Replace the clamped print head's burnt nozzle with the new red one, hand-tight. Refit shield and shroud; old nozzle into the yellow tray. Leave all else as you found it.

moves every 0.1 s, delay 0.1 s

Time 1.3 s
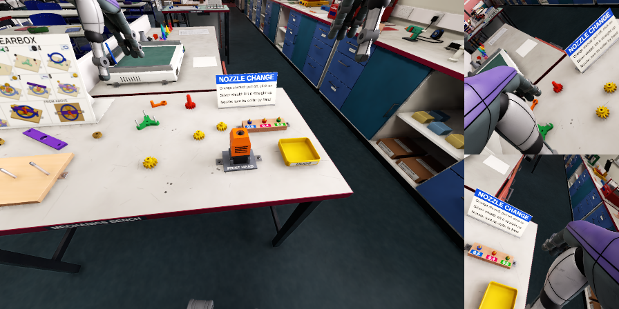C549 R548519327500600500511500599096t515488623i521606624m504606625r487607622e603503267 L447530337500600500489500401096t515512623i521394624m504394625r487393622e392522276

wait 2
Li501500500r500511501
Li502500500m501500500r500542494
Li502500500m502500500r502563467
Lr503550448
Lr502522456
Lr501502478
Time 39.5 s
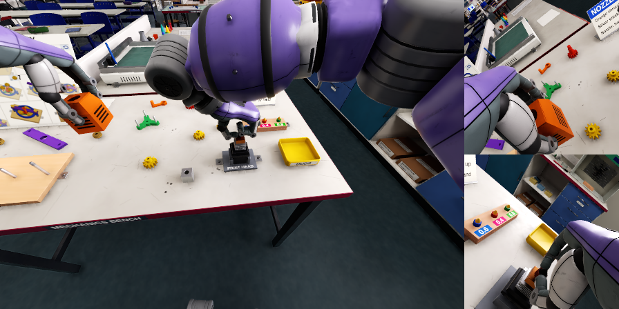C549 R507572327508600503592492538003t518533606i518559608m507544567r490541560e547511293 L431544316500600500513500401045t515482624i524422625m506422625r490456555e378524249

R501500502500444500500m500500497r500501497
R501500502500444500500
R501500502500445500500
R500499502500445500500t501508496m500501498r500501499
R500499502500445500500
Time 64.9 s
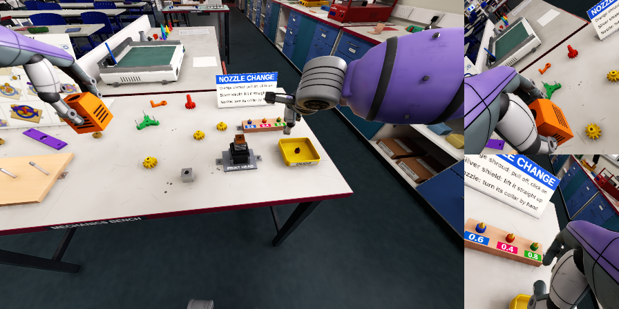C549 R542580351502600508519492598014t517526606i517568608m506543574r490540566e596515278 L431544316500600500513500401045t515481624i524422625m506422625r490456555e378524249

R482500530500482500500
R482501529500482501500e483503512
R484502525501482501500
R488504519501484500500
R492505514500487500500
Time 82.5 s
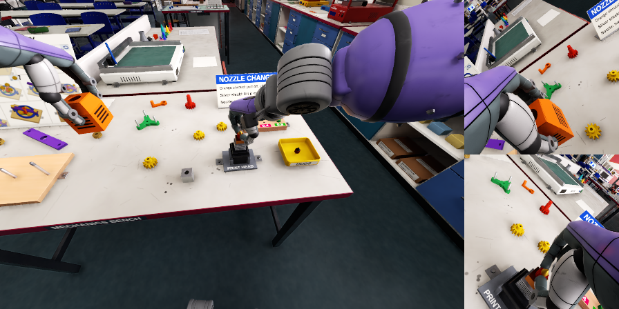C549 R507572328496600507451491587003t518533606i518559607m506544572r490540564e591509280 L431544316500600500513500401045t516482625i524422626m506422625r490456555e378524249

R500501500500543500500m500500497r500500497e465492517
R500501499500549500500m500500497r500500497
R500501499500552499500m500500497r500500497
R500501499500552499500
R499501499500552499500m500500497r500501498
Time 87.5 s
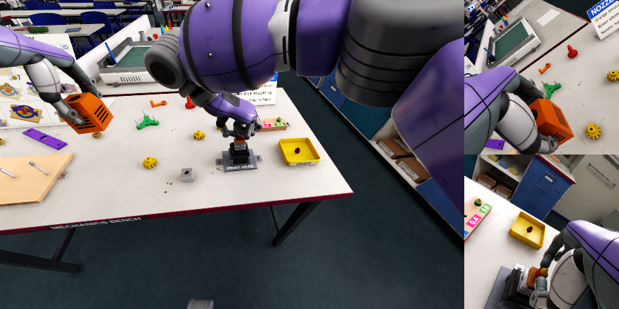C549 R507572327509600500600491502006t517531606i519561608m507544563r490542556e541510293 L431544316500600500513500401045t516482625i524422626m506422625r490456555e378524249

R501499501500449500500t500499500i499502500m500499504r500499504
R501500501500449500500m500500506r500499505
R501500501500448500500m500500506r500499505
R501500501500450500500m500500506r500499505
R501500501500450500500m500500505r500499505
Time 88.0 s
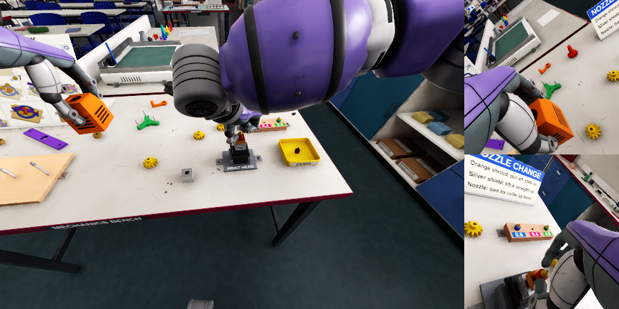C549 R507572328505600507556491583010t517529606i518564608m507544569r490541561e562506291 L431544316500600500513500401045t516482625i524422626m506422625r490456555e378524249

R501500501500449501500
R500501500499449501500
R500502501499455500500t500505500i500495500e538507482
R500502502500464501500
R500501502500477501500i500495500
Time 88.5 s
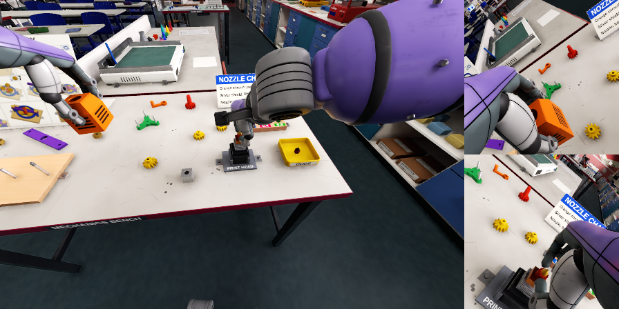C549 R507572328498600508467492594008t517530606i518563608m507544574r490540566e587508282 L431544316500600500513500401045t516482625i524422626m506422625r490456555e378524249

R501501501500490501500t501498500i501495500
Rt501500499i501498498
Rt500504498i501495497m500500498r500501498
Rt500508496i501492495m500500497r500500497
R500500500500500500500t500508497m500500497r500500497
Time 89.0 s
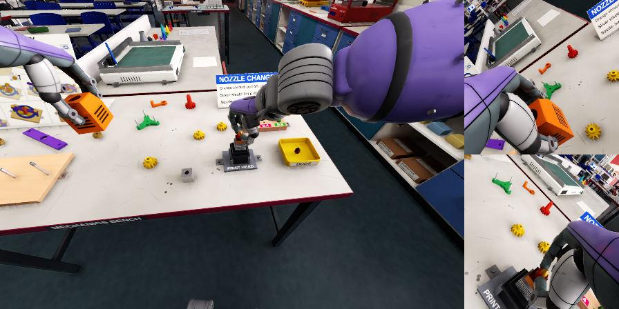C549 R507572328495600508449491585004t518532606i519559608m507544573r490540565e592509279 L431544316500600500513500401045t516482625i524422626m506422625r490456555e378524249

R500500500500502500500t501509496i502491496m500500497r500500497
R500500500500511500500m500500497r500500497
R500501500499524500500i502490495m500500497r500500497
R500501499499537500500t500509496m500500497r500500497e470493515
R500501499500546500500
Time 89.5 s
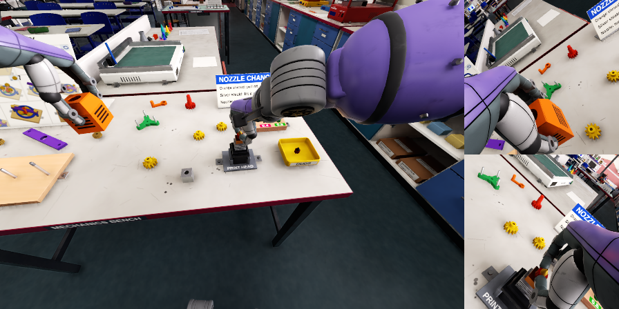C549 R507572328497600508465492593003t518533606i519559608m507544568r490540560e588509282 L431544316500600500513500401045t516482625i524422626m506422625r490456555e378524250

R500501499500551499500m500500497r500501497
R500501499500551499500e447497518
R500501499500553499500
R499501499500552499500m500501498r500501499e448502511
R499501499500552500500e451502507
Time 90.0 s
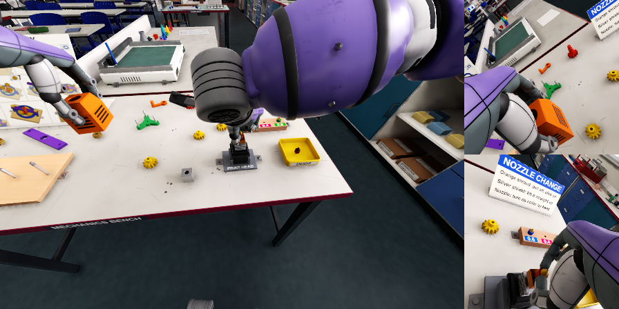C549 R507572328504600507552492585003t517533606i519559608m507544564r490541557e564507291 L431544316500600500513500401045t516482625i524422626m506422625r490456555e378524250

R499501499500551500500e460512506
R499501499500551499500
R499501499500550499500t501507496i501493496r500501500e463509501
R499501499500540500500t500502499i500497499r500501500e469496497
R499500500500528500500t500499500i500501500r500499500e480496496
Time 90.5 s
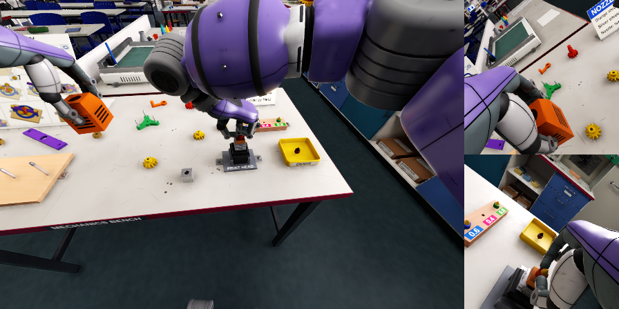C549 R507572327509600500599491506003t517533606i519559608m507545563r490542556e542511293 L431544316500600500513500401045t516482625i524422626m506422625r490456555e378524249

R500500500500505500500t499498500i500501500r500499500
R500499500500482500500t499497501i500502500e514500501
R501498500500464500500t500497501i500502500e528505504
R501498500500454500500t500497500i500503500e535500502
R501499501500449501500t500499499i499504499m500499502r500500502
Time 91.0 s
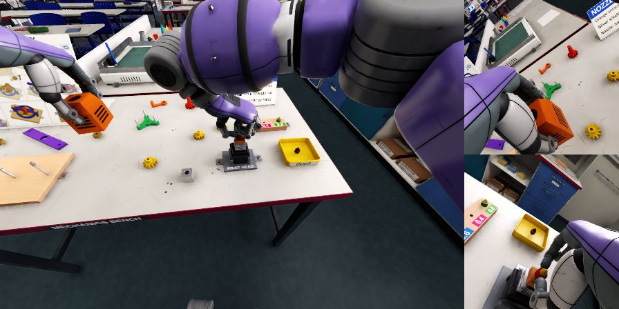C549 R507572327509600500599491510008t517530607i518562608m507545563r490542556e542511293 L431544316500600500513500401045t516482625i524422626m506422625r490456555e378524249

R501499501500449501500m500499506r500499505
R501500501500450500500r500498507
R501500501500450500500m500500506r500498506
R501500500500450500500i500499500m500500506r500500505
R501500500500449501500r500500503
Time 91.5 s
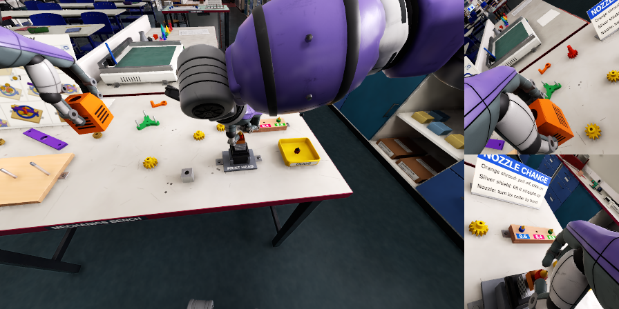C549 R507572328505600507549491587010t517529606i517565608m507544569r490540563e564506290 L431544316500600500513500401045t516482625i524422626m506422625r490456555e378524249

R500501501499449501500
R500502501499451500500t500503500i500498500e545506480
R500502502500459500500t501505500i501495500
R500501502500470501500
R500501501500483501500t500503500i500495500m499500501
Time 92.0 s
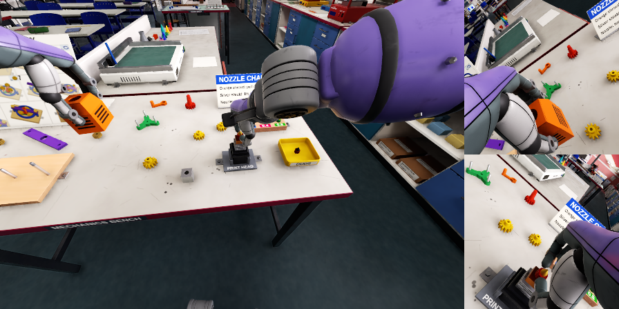C549 R507572328498600508462492592007t517531606i518563608m507544574r490540566e588508281 L431544316500600500513500401045t516482625i524422626m506422625r490456555e378524249

R501500501500495501500t500497500i500495500
Rt500499499i500498499
R500501501t500504498i501496497m500500498r500501498
R500501500500502500500t500508496i501493495m500500497r500500497
R501501500500512500500t500508497m500500497r500500497
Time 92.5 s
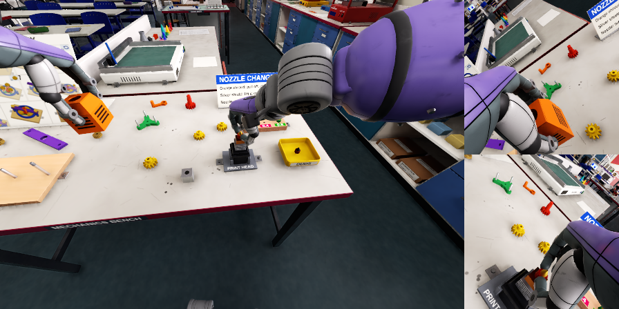C549 R507572328496600508448491585004t518532606i518559607m506544574r490540565e591509280 L431544316500600500513500401045t516482625i524422626m506422625r490456555e378524249

R500501500500524500500t501509496i502491496m500500497r500500497
R500501500499537500500t500508497i501492497m500500497r500500497e472492514
R500501500500546500500i502491496m500500497r500500497
R500501499500550500500t501508496m500500497r500500497
R500501499500551500500m500500497r500501497
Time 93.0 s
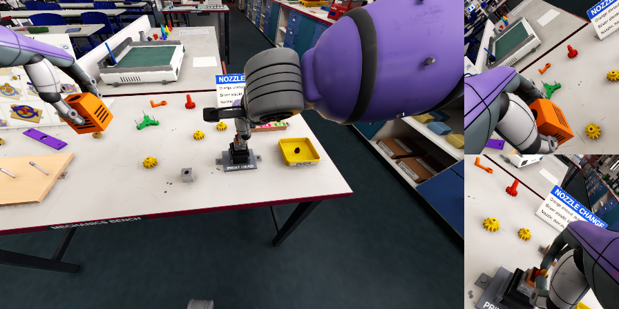C549 R507572328500600508497492600003t518533606i518559608m506544569r490540560e580506285 L431544316500600500513500401045t516482625i524422626m506422625r490456555e378524250

R500502499500552499500m500500497
R499502499500552499500e447504512
R499501499500551499500m500501497r500501499e451502507
R499501499500551500500
R499501500500551500500
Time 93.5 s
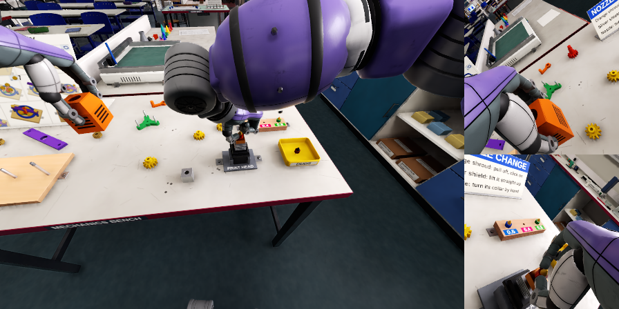C549 R507572327507600505580491559003t518533606i519559608m506544564r490542557e554508292 L431544316500600500513500401045t516482625i524422626m506422625r490456555e378524250

R499501500499550500500t501507497i501493497r500501499e463508501
R499501500500541499500t500502499i500498499r499500500e467498497
R499501500500530499500t500499500i500501500m500500501r500499500e477495495
R500501500500506500500t500498500r500499501e497500499
R500500500500481501500t500497501i500502500e515501502
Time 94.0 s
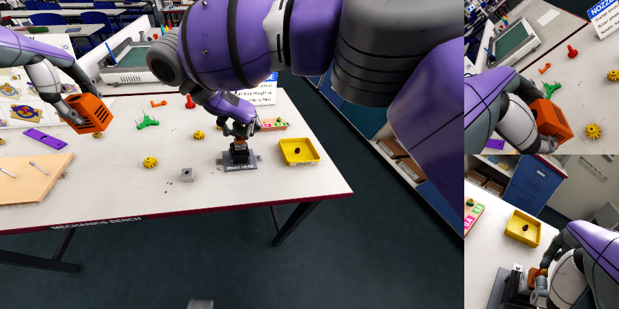C549 R507572327509600498598491483004t518533606i519560608m506545563r490542556e537510292 L431544316500600500513500401045t516482625i524422626m506422625r490456555e378524249

R501499499500464501500t500497501i500502500e528504504
R501498500500454500500t500497500i500503500e533499502
R501499501500450500500t500499500i499504500m500499502r500500502
R501499501500449500500i499503500m500499505r500499505
R501499501500449500500i499501500m500500506r500499506
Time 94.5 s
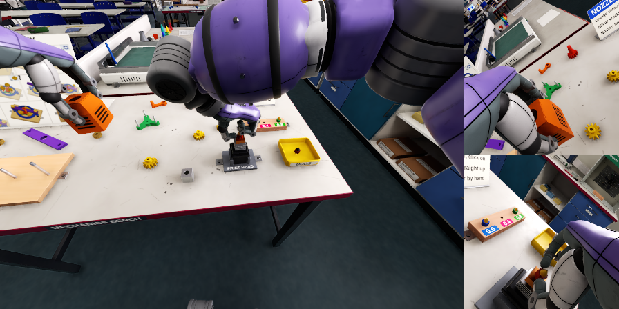C549 R507572327508600504588491547010t517529607i519563608m506545564r490542557e550509293 L431544316500600500513500401045t516482625i524422626m506422625r490456555e378524249

R501500501500448500500m500500506r500499505
R501500500500449500500m500500505r500500504
R500500500499450501500m500499504
R500501501499450501500
R501502502500450501500t500503500i500497500m500500501r500500501
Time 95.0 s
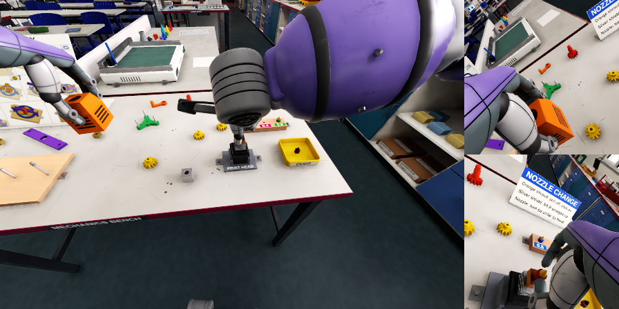C549 R507572328502600508513491599010t517529607i518565608m506544573r490541565e575506287 L431544316500600500513500401045t516482625i524422626m506422625r490456555e378524249

R501502501500459501500t500505500i500495500e534507483
R500502501500469501500i500495500
R499501502500483501500i500495500
Rt500498499i500499499
Rt501502498i501497498m500500499r500500499
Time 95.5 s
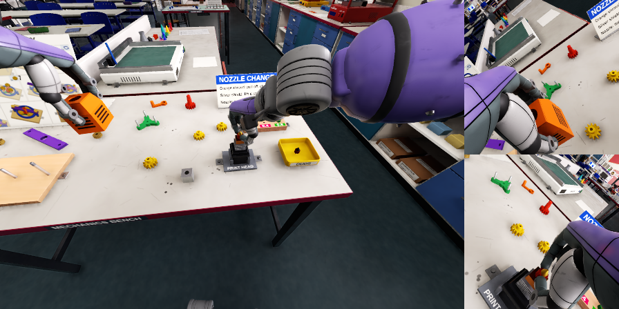C549 R507572328495600508449491585004t518532607i518560608m506543574r490541566e591509280 L431544316500600500513500401045t516482625i524422626m506422625r490456555e378524249

Rt500506496i501494496m500500497r500500497
Rt501509496i502492496
Rm500500497r500500497
R500500500500506500500t500509496i501491497m500500497r500500497
R500500500500517499500m500500497
